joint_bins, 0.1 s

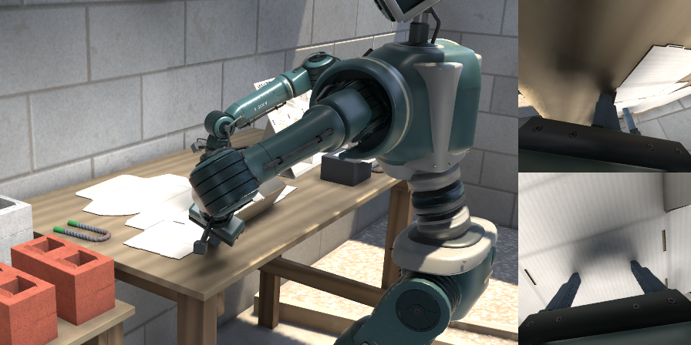R joints 87 7 -115 69 -83 65 -119, 511 -18 795, 1 0 -100, 0 -100 0, 90. L joints 44 74 -81 125 -124 27 -32, 371 184 804, 39 -56 -74, 91 13 38, 0. Torso joints 372. Base. Camera -424 1324 1398, 50 -82 -30, -85 -53 4

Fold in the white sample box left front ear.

128 128 128 128 128 128 128 209 132 125 128 123 139 130 120 0 128 128 128 128
